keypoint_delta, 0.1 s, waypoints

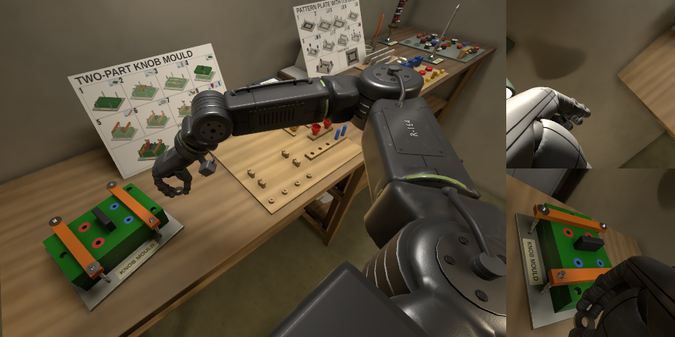R -165 404 326, 0 100 1, -100 1 -6, 16, tips 13 22 104, 20 50 105, 5 51 105, -8 36 48, -18 35 43. L -531 192 39, 0 100 0, 62 0 -78, 81, tips 13 10 103, 18 -89 104, 3 -90 105, -11 -90 102, -24 -88 86. Base. Head -38 46. Camera 537, 0 72 70, 100 0 0

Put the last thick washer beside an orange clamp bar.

R440514458485500500515500500t501509498i499497499m500494498r500500501l501499502 L500500500500500500500500500 B500500500 E505500
